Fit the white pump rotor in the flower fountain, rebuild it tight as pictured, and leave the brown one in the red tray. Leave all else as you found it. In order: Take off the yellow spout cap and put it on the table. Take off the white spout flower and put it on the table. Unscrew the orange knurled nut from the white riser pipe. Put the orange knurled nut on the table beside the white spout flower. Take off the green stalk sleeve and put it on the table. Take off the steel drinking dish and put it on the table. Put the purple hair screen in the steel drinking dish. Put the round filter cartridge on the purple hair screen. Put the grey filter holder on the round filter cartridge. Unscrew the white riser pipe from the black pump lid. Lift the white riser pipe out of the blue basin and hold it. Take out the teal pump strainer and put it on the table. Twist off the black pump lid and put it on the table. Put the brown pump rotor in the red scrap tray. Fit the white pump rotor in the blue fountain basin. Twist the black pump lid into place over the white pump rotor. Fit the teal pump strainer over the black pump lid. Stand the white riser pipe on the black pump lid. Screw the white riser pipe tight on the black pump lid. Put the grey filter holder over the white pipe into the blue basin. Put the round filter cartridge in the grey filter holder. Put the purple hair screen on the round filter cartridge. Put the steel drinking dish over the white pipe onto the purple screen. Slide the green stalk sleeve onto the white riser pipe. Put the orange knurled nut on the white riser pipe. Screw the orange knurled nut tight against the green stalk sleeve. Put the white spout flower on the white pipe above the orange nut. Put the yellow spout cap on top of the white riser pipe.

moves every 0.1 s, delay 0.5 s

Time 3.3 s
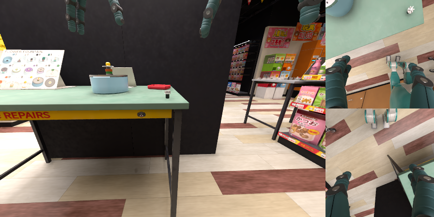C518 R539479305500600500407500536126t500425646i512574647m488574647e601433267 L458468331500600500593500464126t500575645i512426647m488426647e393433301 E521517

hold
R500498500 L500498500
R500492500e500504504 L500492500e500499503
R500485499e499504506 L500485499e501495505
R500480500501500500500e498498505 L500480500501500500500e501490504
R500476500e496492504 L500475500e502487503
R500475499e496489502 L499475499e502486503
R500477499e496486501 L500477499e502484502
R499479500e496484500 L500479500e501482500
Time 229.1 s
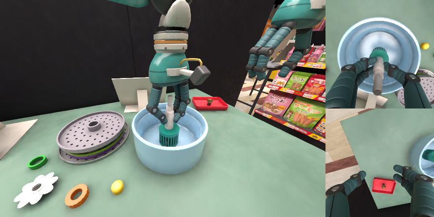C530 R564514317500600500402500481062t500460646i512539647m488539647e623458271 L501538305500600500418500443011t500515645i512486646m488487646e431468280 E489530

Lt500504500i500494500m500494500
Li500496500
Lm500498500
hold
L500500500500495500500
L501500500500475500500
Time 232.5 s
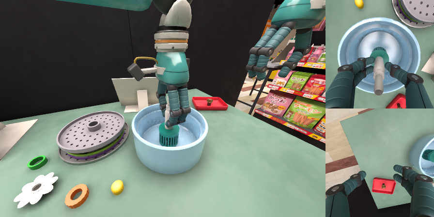C530 R564514317500600500402500481062t500460646i512539647m488539647e623458271 L502538305500600500455500589020t500519645i512482647m488482647e431475280 E489530

Lt500475488i500517492m500517492
Lt500475487i500518492m500518492
L500500500500505500500t500475487i500519491m500519491
L500500500500526500500
L500500500500547500500t500476488
L501500500500556500500m500518492
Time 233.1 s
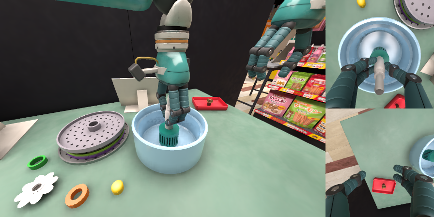C530 R564514317500600500402500481062t500460646i512539647m488539647e623458271 L502538305500600500454500589013t500517645i512486646m488487646e431475280 E489530

L501500499501557500500
L501500499501557500500
L501500499500558500500
L500500499500557500500
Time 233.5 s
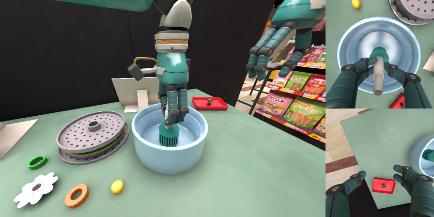C530 R564514317500600500402500481062t500460646i512539647m488539647e623458271 L502538306500600500470500595011t500515644i512487646m488487646e431474280 E489530

L500500499501557500500
L500500499501558500500
L500500499500558500500
L500500499500557500500
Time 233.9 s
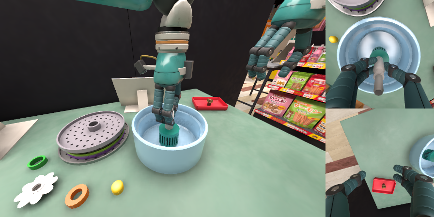C530 R564514317500600500402500481062t500460646i512539647m488539647e623458271 L502538305500600500553500585011t500515644i512487646m488487646e432473280 E489530

L500500499501557500500
L500500499501557500500
L499500499500557500500
L499500500500558500500
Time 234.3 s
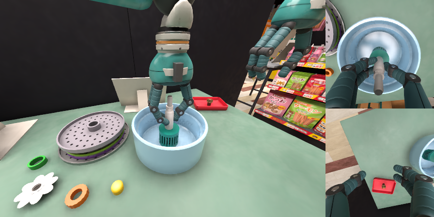C530 R564514317500600500402500481062t500460646i512539647m488539647e623458271 L502538305500600500599500513011t500515644i512487646m488487646e432471280 E489530

L500500500500552500500
L500500500500531500500
hold
hold
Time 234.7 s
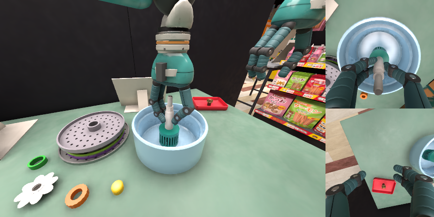C530 R564514317500600500402500481062t500460646i512539647m488539647e623458271 L502538305500600500574500433011t500515644i512487646m488487646e432470280 E489530

L500500500500501500500
L500500500500510500500t500473485i500522489m500521490
L500501501500519500500t500472484i500523489m500522490
L500501501500522500500
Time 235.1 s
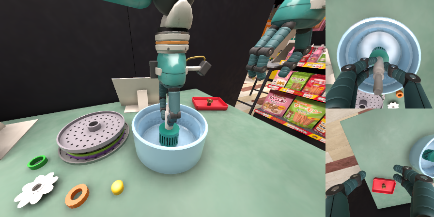C530 R564514317500600500402500481062t500460646i512539647m488539647e623458271 L502538305500600500513500401011t500515644i512487646m488487646e432469280 E489530

L500501501500522500500
L500501501500522500500
L500501500500522500500
L500501500500516500500
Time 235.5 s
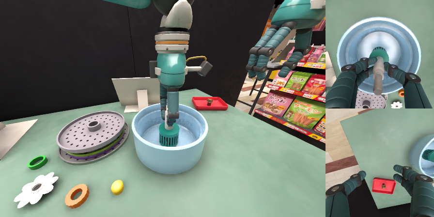C530 R564514317500600500402500481062t500460646i512539647m488539647e623458271 L502538305500600500505500400011t500515644i512487646m488487646e432469280 E489530

L500501500500510500500
L501501500500506500500
L501501500500504500500
hold
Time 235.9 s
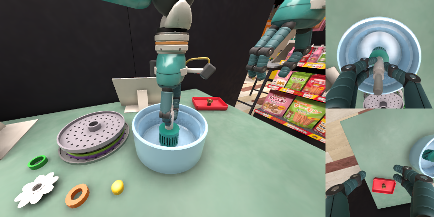C530 R564514317500600500402500481062t500460646i512539647m488539647e623458271 L502538305500600500472500404010t500515644i512487646m488488646e432469280 E489530

L501501500500502500500
L501501500500503500500
L501501500500503500500
L501501500500502500500
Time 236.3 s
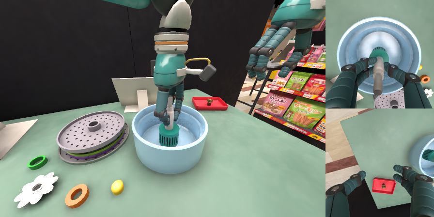C530 R564514317500600500402500481062t500460646i512539647m488539647e623458271 L502538305500600500455500410010t500515644i512487646m488488646e431469280 E489530

L501501500500503500500
hold
L501501500499502500500
L501501500499503500500
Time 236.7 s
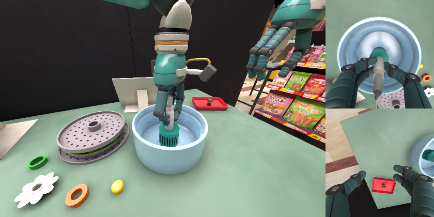C530 R564514317500600500402500481062t500460646i512539647m488539647e623458271 L502538305500600500452500412010t500515644i512487646m488488646e431469280 E489530

L501501500500503500500
L501501500500504500500
L501501500500506500500
L501501500500506500500
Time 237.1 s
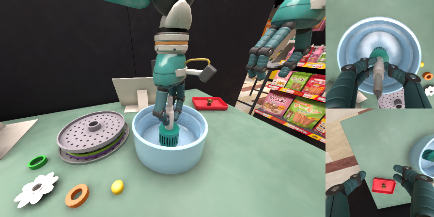C530 R564514317500600500402500481062t500460646i512539647m488539647e623458271 L502538305500600500449500414010t500515644i512487646m488488646e431469280 E489530

L500500500500498500500
hold
hold
hold
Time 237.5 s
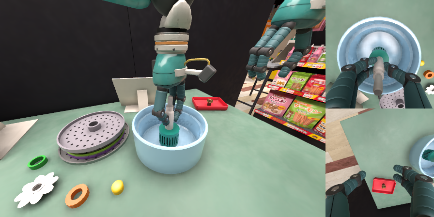C530 R564514317500600500402500481062t500460646i512539647m488539647e623458271 L502538305500600500446500416010t500515644i512487646m488488646e432469280 E489530

hold
Lt500482492i500515494m500513495
Lt500497499i500503499m500502499
Lt500501500i500499500m500499500
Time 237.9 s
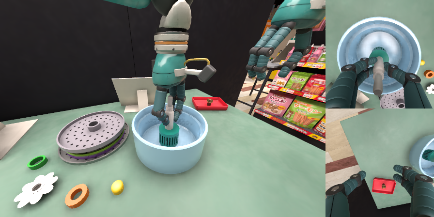C530 R564514317500600500402500481062t500460646i512539647m488539647e623458271 L502538305500600500446500416010t500515644i512487646m488488646e431469280 E489530

Lt500502500i500498500m500498500
Lt500503500i500497500m500497500
Lt500503500i500496500m500496500
Lt500503500
Lt500501500
Lt500501500i500498500m500497500
Lt500501500i500498500m500497500
L500496500
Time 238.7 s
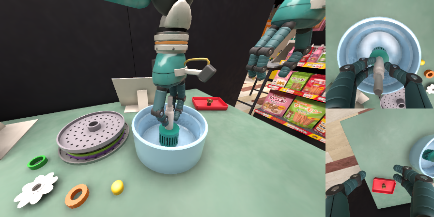C530 R564514317500600500402500481062t500460646i512539647m488539647e623458271 L502538305500600500445500416017t500518645i512484646m488484646e431469280 E489530

L500487500t500501500
L500478501
L500471500
L500467500
L500465500t500501500
L496469501500493500500t500508500i500493500m500492500
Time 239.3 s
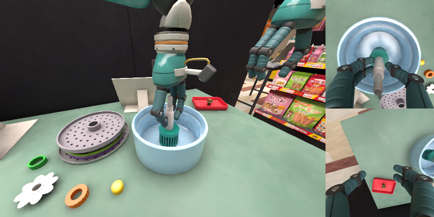C530 R564514317500600500402500481062t500460646i512539647m488539647e623458271 L502538305500600500445500416024t500521645i512480646m488480646e431469280 E489530

L487477502500476500500t500512500i500488500m500488500
L476487503499460500500
L463500505499451500500i500494500
L455510506500448500500
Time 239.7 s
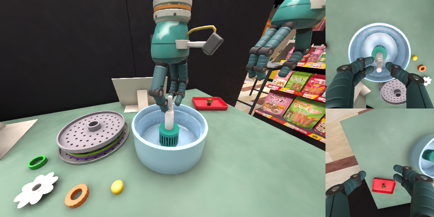C530 R564514317500600500402500481062t500460646i512539647m488539647e623458271 L502526305500600500445500416025t500521645i512479646m488479646e431462280 E489530

L452516507500449500500
L452519507499450500500
L452521506499450500500e466505485
L453523506500450500500
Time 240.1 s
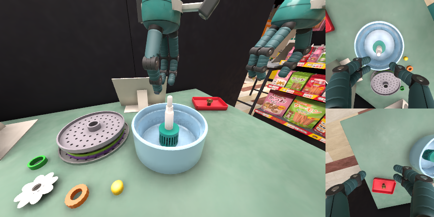C530 R564514317500600500402500481062t500460646i512539647m488539647e623458271 L496515306500600500476500403044t500531645i512470647m488470646e425456279 E489530

L454525506500450500500
L457526505500451501500
L463526505500454501500
L472524504500461500500
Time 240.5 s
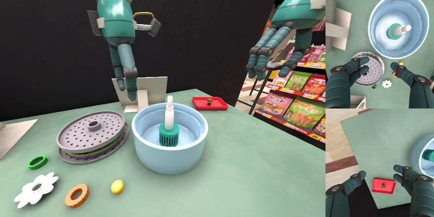C530 R564514317500600500402500481062t500460646i512539647m488539647e623458271 L475521309500600500552500415048t500533645i512468647m488468646e409458274 E489530

L484520502500473500500
L494513501500486500500
L500506500500494500500
hold
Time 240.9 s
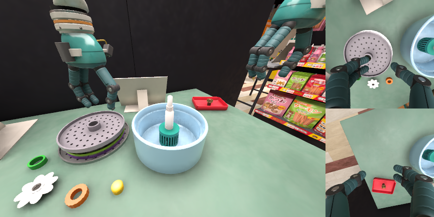C530 R564513317500600500402500481062t500460646i512539647m488539647e623458271 L455532311500600500597500475048t500533645i512468647m488468646e396462267 E489530

hold
hold
L500508499i500501500
L500517498t500496500i500504500m500503500
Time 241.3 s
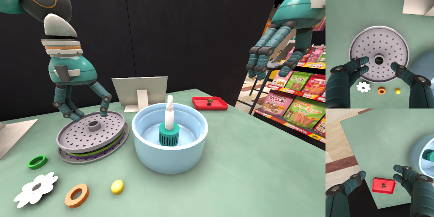C530 R564513317500600500402500481062t500460646i512539647m488539647e623458271 L447541312500600500598500517048t500533645i512468647m488468646e392466264 E489530

L500518498t500497500i500502500
L500512500501500500500t500496500i500504500m500504500
L499507500t500490498i500508498m500508499
Lt500500501i500499500m500501500
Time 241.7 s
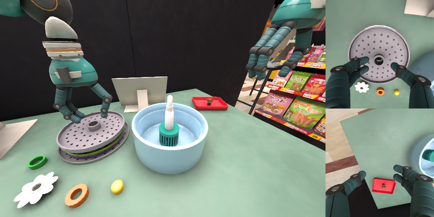C530 R564513317500600500402500481062t500460646i512539647m488539647e623458271 L447541312500600500598500519048t500533645i512468647m488468646e392467264 E489530

L500500500i500498500
Lt500499501i500502501m500503501
Lt500495500
hold
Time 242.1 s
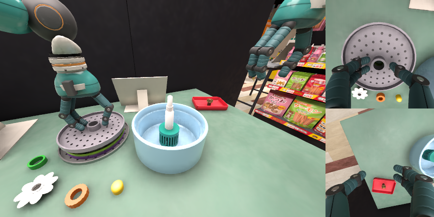C530 R564513317500600500402500481062t500460646i512539647m488539647e623458271 L447548312500600500598500519042t500530645i512472647m488471646e392470264 E489530

Lt500495500i500505500m500505500
Lt500495500i500505500m500506500
Lt500499500i500505500
Lt500496499i500503499m500503499
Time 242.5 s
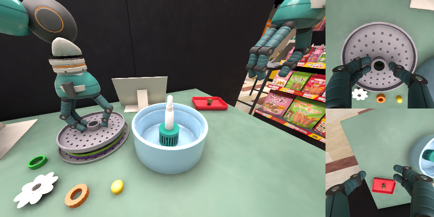C530 R564513317500600500402500481062t500460646i512539647m488539647e623458271 L447548312500600500598500519037t500528646i512474647m488474647e392470264 E489530

Lt500490496i500507497m500507497
Lt500483494i500510496m500510496
Lt500482493i500512496m500511496
Lm500512496
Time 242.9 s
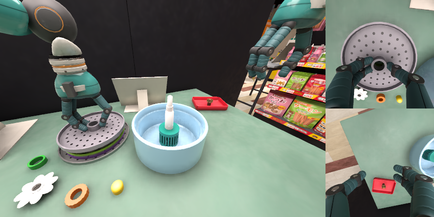C530 R564513317500600500402500481062t500460646i512539647m488539647e623458271 L447548312500600500598500519028t500523646i512478647m488478647e392470264 E489530

Lt500484494
Li500513496
hold
hold
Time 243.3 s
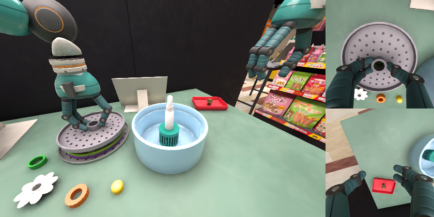C530 R564513317500600500402500481062t500460646i512539647m488539647e623458271 L447548312500600500598500519025t500522645i512479646m488480646e392470264 E489530

L501490500
L502478500
L507467499e502480502
L516461498e506477505
L525459497
L534462495
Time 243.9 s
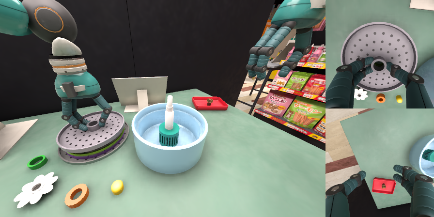C530 R564513317500600500402500481062t500460646i512539647m488539647e623458271 L447548312500600500598500519025t500521645i512479646m488480646e392470264 E489530

L539466495
L543471495
L546475495
L548478494
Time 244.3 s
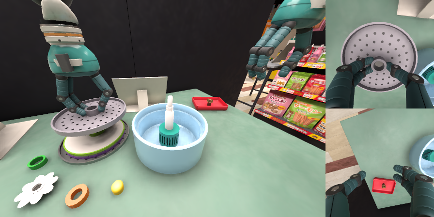C530 R564514317500600500402500481062t500460646i512539647m488539647e623458271 L452533311500600501598500519025t500521645i512479646m488480646e393463264 E489530

L549484493
L550488494
L548494494
L541501494
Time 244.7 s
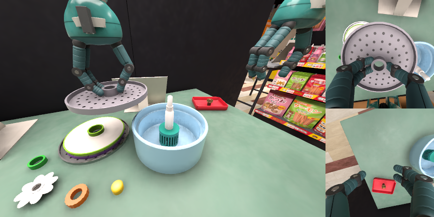C530 R564513317500600500402500481062t500460646i512539647m488539647e623458271 L470518309500600500598500519025t500521645i512479646m488480646e403456271 E489530

L527509496
L514512498
L505508500
hold
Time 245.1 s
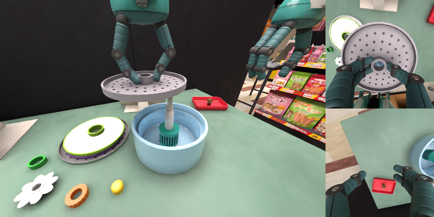C530 R564513317500600500402500481062t500460646i512539647m488539647e623458271 L492512306500600500598500519025t500521645i512479646m488480646e420452277 E489530

L500500500
hold
L500502500
L500508501
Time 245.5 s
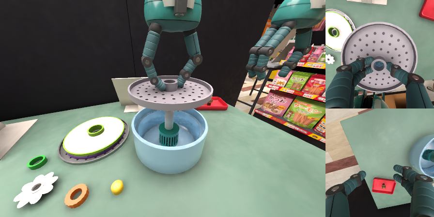C530 R564513317500600500402500481062t500460646i512539647m488539647e623458271 L502515304499600500598501519025t500521645i512479646m488480646e431454280 E489530

L500515501
L500520500499500499500
L500522500e500509500
L500522500
L500522500
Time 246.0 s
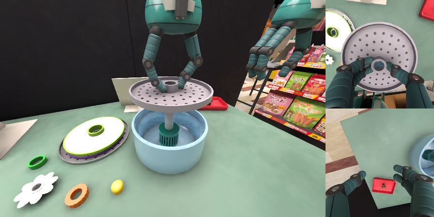C530 R564513317500600500402500481062t500460646i512539647m488539647e623458271 L502516305500600500598500519025t500521645i512479646m488480646e431454280 E489530

L500524500
L500523500
L500519500
L500516500
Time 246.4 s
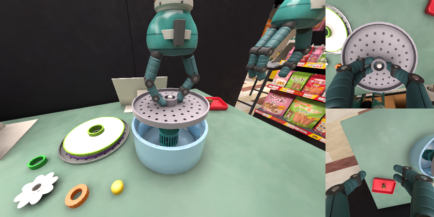C530 R564513317500600500402500481062t500460646i512539647m488539647e623458271 L502525305500600500598500519025t500521645i512479646m488480646e431459280 E489530

L500512500
L500508500
L500504500
hold
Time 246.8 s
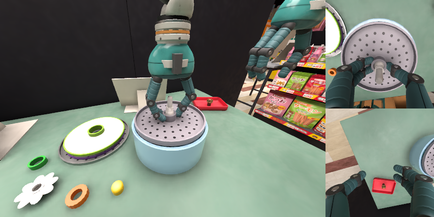C530 R564514317500600500402500481062t500460646i512539647m488539647e623459271 L502536305501600499598500519025t500521645i512479646m488480646e432464280 E489530

hold
Lt500492497i500506498m500506498
Lt500499500i500501500m500500501
Lt500501500i500499500m500499500
